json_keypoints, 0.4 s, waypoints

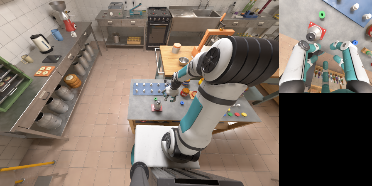R 444 -55 223, 0 0 -100, -44 -90 0, 51, tips 0 -34 146, 32 -11 146, 20 27 147, -19 27 147, -31 -10 147. Base. Camera 13 189 929, 55 2 -83, 3 -100 0
{"arm": {"points": [444.4, -55.1, 343.4, 460.1, -23.2, 223.4, 428.6, -86.8, 223.3], "thumb": [0.0, -33.7, 146.5], "index": [32.0, -11.0, 146.1], "middle": [19.9, 27.0, 146.5], "ring": [-19.5, 27.0, 146.5], "little": [-31.5, -9.9, 146.6]}, "base": [0.0, 0.0, 0.000]}

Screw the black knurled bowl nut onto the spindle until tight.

{"done": true}
